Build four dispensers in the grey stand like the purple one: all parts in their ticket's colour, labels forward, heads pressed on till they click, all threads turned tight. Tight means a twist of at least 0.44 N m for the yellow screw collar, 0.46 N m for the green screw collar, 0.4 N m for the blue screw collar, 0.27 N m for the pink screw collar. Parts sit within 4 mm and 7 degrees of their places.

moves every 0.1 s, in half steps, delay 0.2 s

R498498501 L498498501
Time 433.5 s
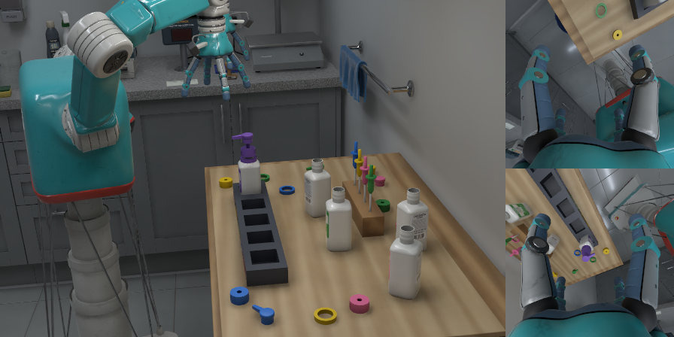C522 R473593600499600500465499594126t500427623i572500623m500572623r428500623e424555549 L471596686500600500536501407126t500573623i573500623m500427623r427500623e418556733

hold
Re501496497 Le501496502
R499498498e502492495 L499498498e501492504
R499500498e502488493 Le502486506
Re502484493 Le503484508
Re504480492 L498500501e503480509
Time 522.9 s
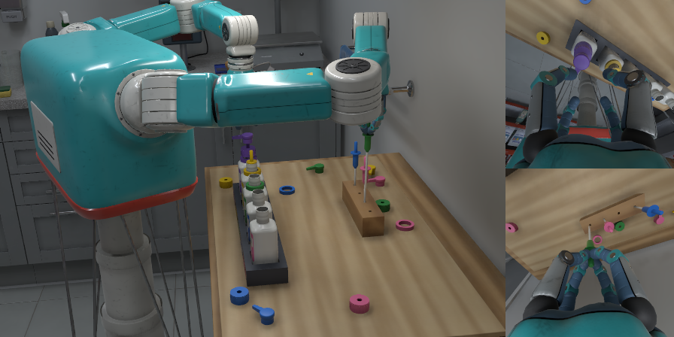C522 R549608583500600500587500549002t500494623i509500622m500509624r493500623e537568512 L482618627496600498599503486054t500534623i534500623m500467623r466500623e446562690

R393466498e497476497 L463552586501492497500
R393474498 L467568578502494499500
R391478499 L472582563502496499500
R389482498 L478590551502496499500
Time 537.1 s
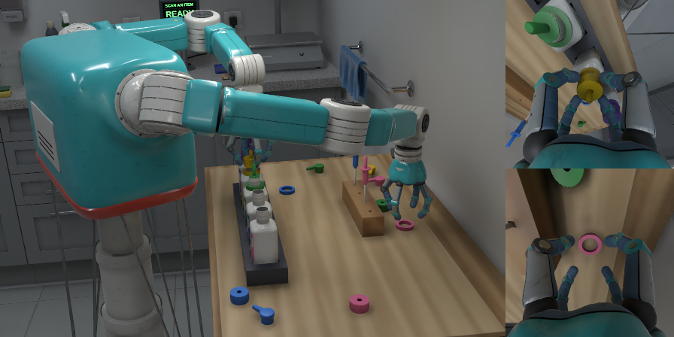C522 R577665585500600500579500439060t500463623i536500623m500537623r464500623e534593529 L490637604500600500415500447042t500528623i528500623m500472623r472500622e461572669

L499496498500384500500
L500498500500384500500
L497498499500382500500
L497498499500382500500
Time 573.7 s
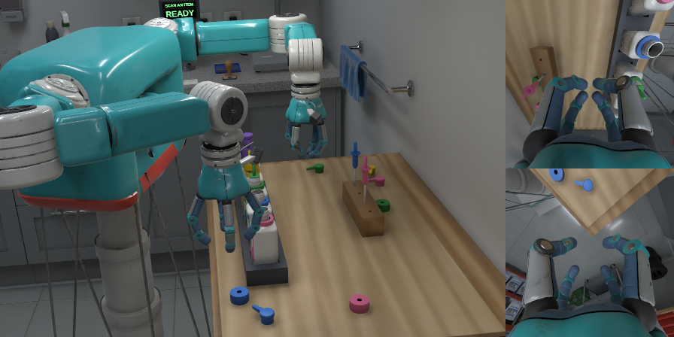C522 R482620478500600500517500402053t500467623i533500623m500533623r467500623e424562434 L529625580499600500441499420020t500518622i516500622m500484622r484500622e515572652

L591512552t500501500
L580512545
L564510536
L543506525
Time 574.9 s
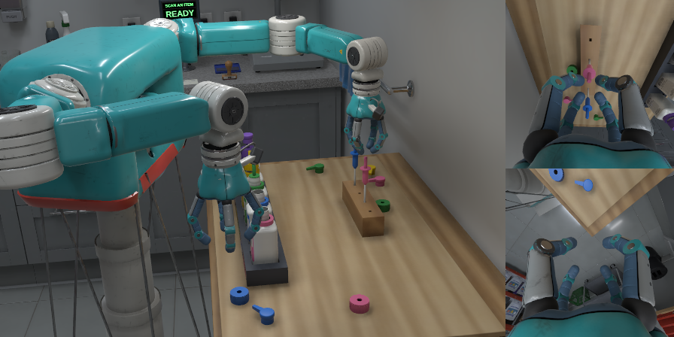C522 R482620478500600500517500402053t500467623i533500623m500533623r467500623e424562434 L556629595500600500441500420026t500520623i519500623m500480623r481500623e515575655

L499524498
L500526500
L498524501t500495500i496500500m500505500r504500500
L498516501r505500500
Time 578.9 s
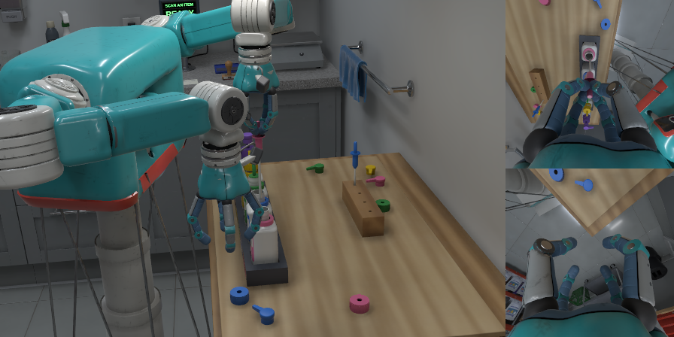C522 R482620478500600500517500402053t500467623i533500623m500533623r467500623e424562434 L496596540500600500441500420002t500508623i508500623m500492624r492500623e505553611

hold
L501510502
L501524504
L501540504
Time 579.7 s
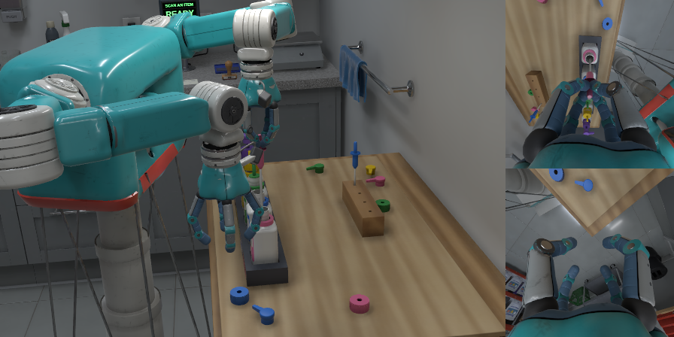C522 R482620478500600500517500402053t500467623i533500623m500533623r467500623e424562434 L497606540500600500441500420002t500508623i508500623m500492624r492500623e507560612

L498564501
L498556501
L498546501
L500532500
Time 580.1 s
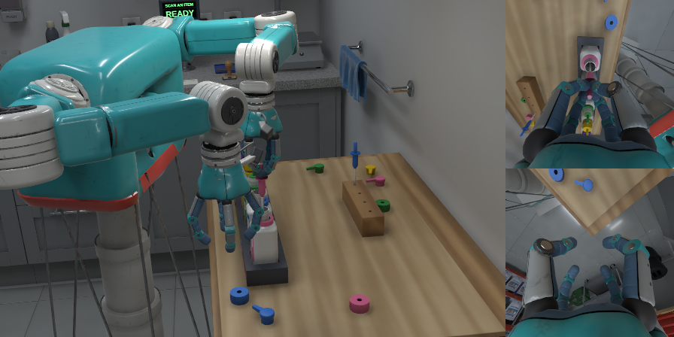C522 R482620478500600500517500402053t500467623i533500623m500533623r467500623e424562434 L497621540500600500441500420002t500508623i508500623m500492624r492500623e508568612

L498518501
L498506501
hold
hold
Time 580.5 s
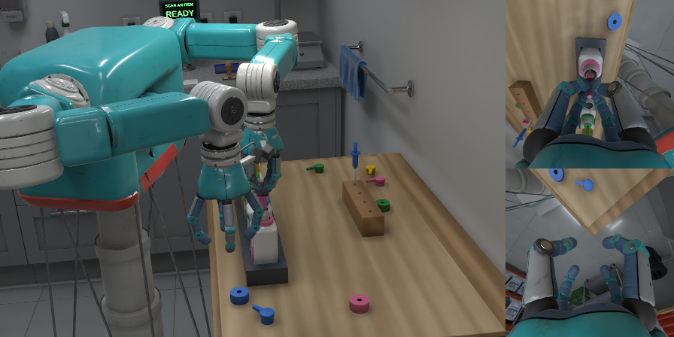C522 R482620478500600500517500402053t500467623i533500623m500533623r467500623e424562434 L497628540500600500441500420002t500508623i508500623m500492624r492500623e508571612

hold
L497506499
L497514499
L497522499
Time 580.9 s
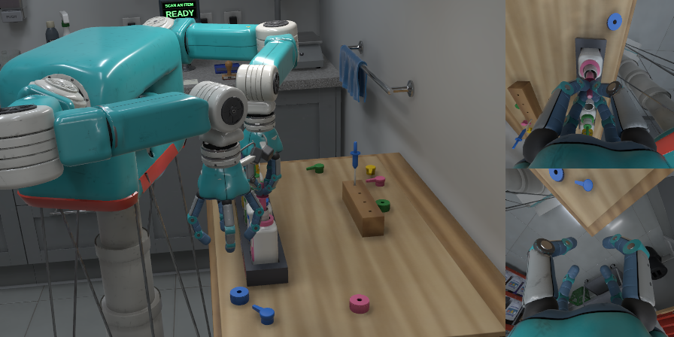C522 R482620478500600500517500402053t500467623i533500623m500533623r467500623e424562434 L497628541500600500441500420002t500508623i508500623m500492624r492500623e508571612

L497524499t500487492i482500489m500519488r517500489
L498520501t500495498i494500497m500507497r506500497
L498514501t500501500i501500500m500499500r499500500
Lt500502500i502500500m500498500r498500500
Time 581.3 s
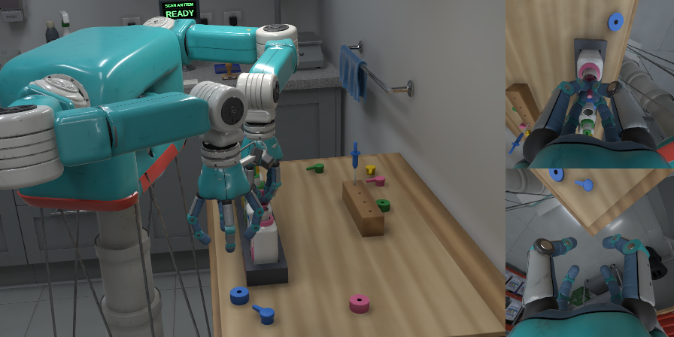C522 R482620478500600500517500402053t500467623i533500623m500533623r467500623e424562434 L497633540500600500441500420002t500508623i508500623m500492624r492500623e508574612

Lt500503499i503500499m500497499r497500499
Lt500504499i504500499m500496499r496500499
Lt500508500i508500500m500491499r492500500
Li506500501m500493500
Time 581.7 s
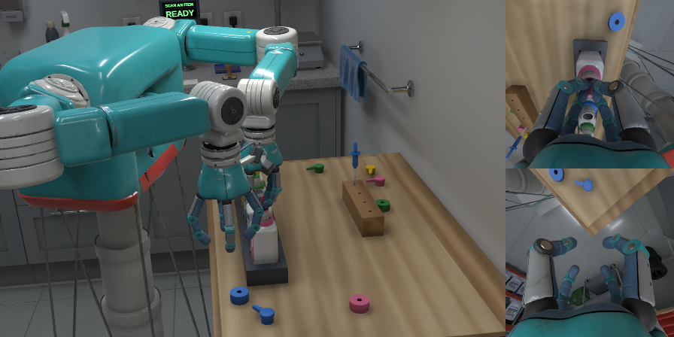C522 R482620478500600500517500402053t500467623i533500623m500533623r467500623e424562434 L497635540500600500441500420008t500511623i511500623m500490624r489500623e508574612

Lt500504500r495500501
R501498502 L498496501
R508504505 L498484501i501500500
R519512510500498500500 L501468502t500502500i503500500m500498500r498500500
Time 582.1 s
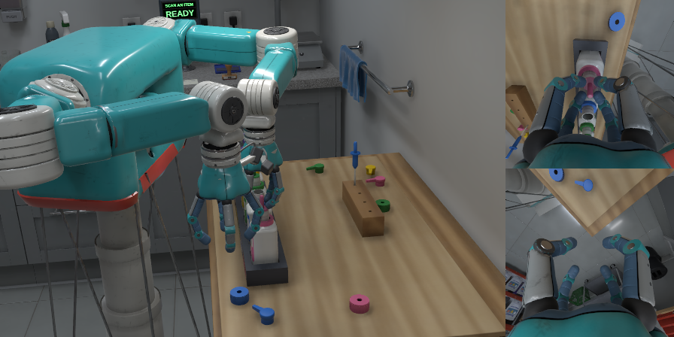C522 R483620478500600500517500402053t500467623i533500623m500533623r467500623e425562434 L497635540500600500441500420022t500518623i517500623m500483623r483500623e508574612

R537528519500492500500 L504446505
R555542527499486498500 L509430514m500498500r498500500
R568550535499482498500 L525428540
R576554538500480500500 L543436565
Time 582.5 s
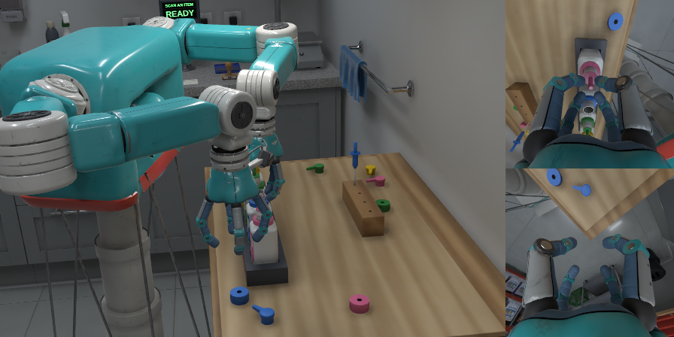C522 R490626482500600500523500403053t500467623i533500623m500533623r467500623e434568436 L498625542500600500441500420025t500519623i519500623m500481623r481500623e508569613

R576556540500478500500 L555452580
R576556538500478500500 L559466587
R575556537499478498500 L560476589
R576556538499476498500 L561482591
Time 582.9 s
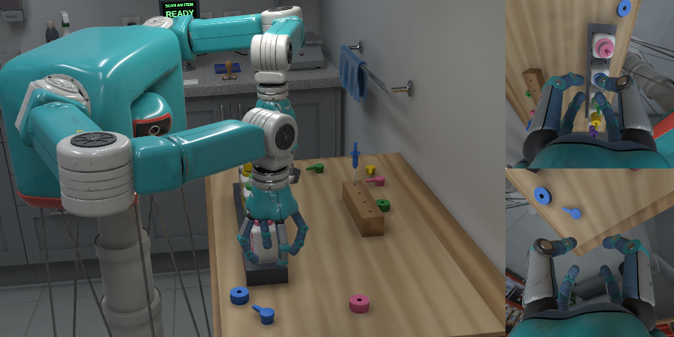C522 R507639490499600500538501408053t500467623i533500623m500533623r467500623e451578444 L509614557500600500441500420026t500519623i520500623m500480623r480500623e513563630

R574556539499476498500 L561486591
R573554537499478498500 L561492591
R573554537500480500500 L561496591
R571554536500480500500 L563500590
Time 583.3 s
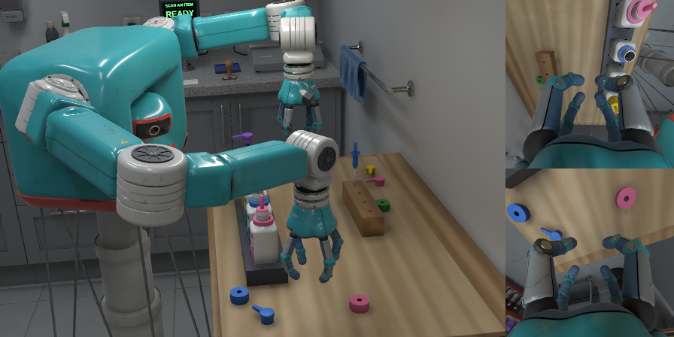C522 R521650497500600500552500414053t500467623i533500623m500533623r467500623e465587456 L521612574500600500441500420026t500519623i520500623m500480623r480500623e515563649

R560546531499482498500 L563504590499500498500
R549534525499488498500 L562510588
R531522516499494498500 L560516589
R519512510 L560520589
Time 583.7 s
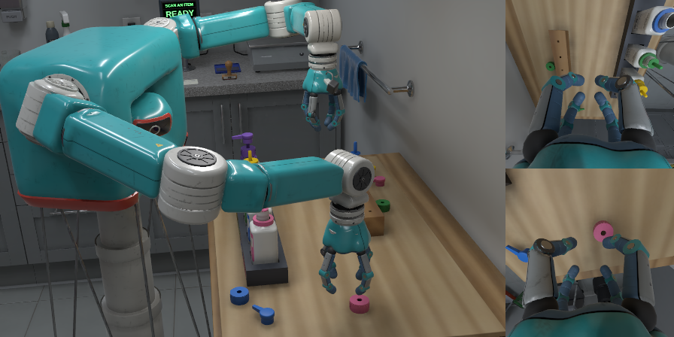C522 R537662505500600500564500423053t500467623i533500623m500533623r467500623e475593471 L536613596500600499441499420026t500519623i520500623m500480623r480500623e513565665

R508504504 L559528585
L554538578
R497498499 L542546563
L529546545
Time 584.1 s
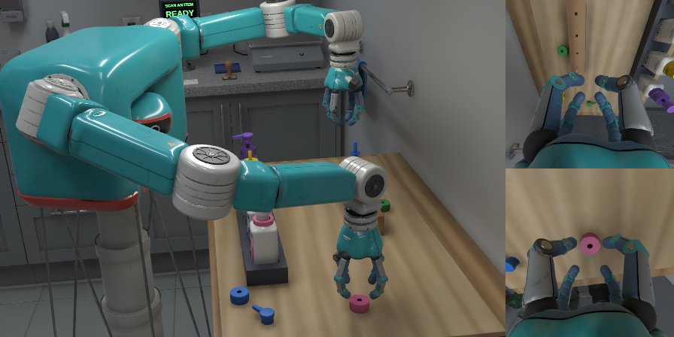C522 R540664506500600500565500424053t500467623i533500623m500533623r467500623e476594474 L548619612500600499441499420026t500519623i520500623m500480623r480500623e510568675

L515538522
L505526509
L499512503
hold
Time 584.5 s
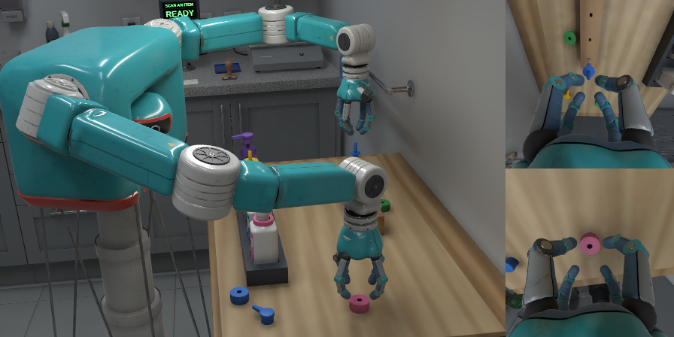C522 R540664506500600500564499424053t500467623i533500623m500533623r467500623e476594474 L554628621500600499441499420026t500519623i520500623m500480623r480500623e509572678

hold
L497496499
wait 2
L497504499
L499512498
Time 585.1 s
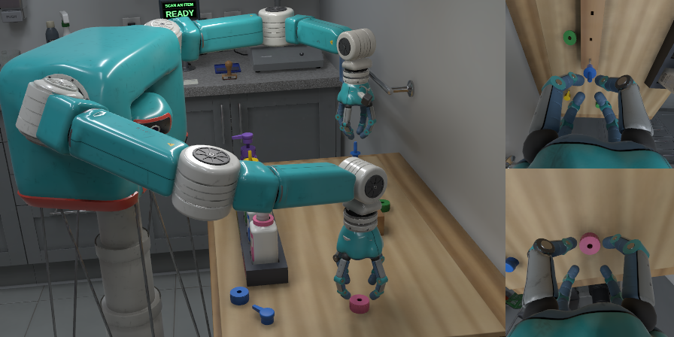C522 R540664506500600500564500424053t500467623i533500623m500533623r467500623e476594474 L554629621500600500441500420026t500519623i520500623m500480623r480500623e509573678

L499520498
L499524496
L497526497
L497524499t500496500i496500500m500505500r505500500
